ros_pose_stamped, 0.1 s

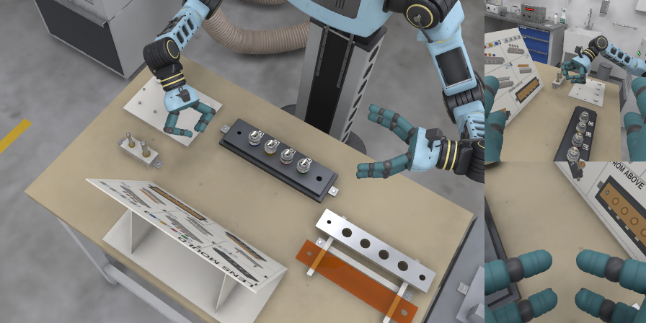R 518 -83 112, 33 70 -64, 91 -43 1, 17, tips 19 -17 108, 19 16 108, -19 16 107, -19 -14 108. L 405 297 319, 35 -93 -13, -92 -36 14, 112, tips 19 66 131, 19 -66 131, -19 -66 131, -19 66 131. Base. Camera 992 407 1201, -39 -29 -87, -60 80 1
right_pose: {position: {x: 0.5177, y: -0.0826, z: 0.1120}, orientation: {x: -0.763, y: -0.486, z: -0.361, w: 0.226}}
right_gripper: {position: 0.0166}
right_thumb: {thumb_x: 0.0186, thumb_y: -0.0170, thumb_z: 0.1081}
right_index: {index_x: 0.0186, index_y: 0.0158, index_z: 0.1076}
right_middle: {middle_x: -0.0186, middle_y: 0.0156, middle_z: 0.1075}
right_ring: {ring_x: -0.0186, ring_y: -0.0144, ring_z: 0.1076}
left_pose: {position: {x: 0.4055, y: 0.2973, z: 0.3187}, orientation: {x: 0.646, y: -0.383, z: 0.514, w: 0.415}}
left_gripper: {position: 0.1117}
left_thumb: {thumb_x: 0.0186, thumb_y: 0.0661, thumb_z: 0.1310}
left_index: {index_x: 0.0186, index_y: -0.0662, index_z: 0.1310}
left_middle: {middle_x: -0.0186, middle_y: -0.0662, middle_z: 0.1310}
left_ring: {ring_x: -0.0186, ring_y: 0.0662, ring_z: 0.1310}
base: {forward: 0.0000, left: 0.0000, turn_left: 0.000}

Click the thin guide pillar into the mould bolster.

right_pose: {position: {x: 0.5548, y: -0.1372, z: 0.1147}, orientation: {x: -0.774, y: -0.453, z: -0.385, w: 0.218}}
right_gripper: {position: 0.0184}
right_thumb: {thumb_x: 0.0186, thumb_y: -0.0174, thumb_z: 0.1085}
right_index: {index_x: 0.0186, index_y: 0.0174, index_z: 0.1092}
right_middle: {middle_x: -0.0186, middle_y: 0.0173, middle_z: 0.1091}
right_ring: {ring_x: -0.0186, ring_y: -0.0176, ring_z: 0.1092}
left_pose: {position: {x: 0.4056, y: 0.2973, z: 0.3187}, orientation: {x: 0.645, y: -0.384, z: 0.514, w: 0.414}}
base: {forward: -0.0001, left: -0.0001, turn_left: 0.000}
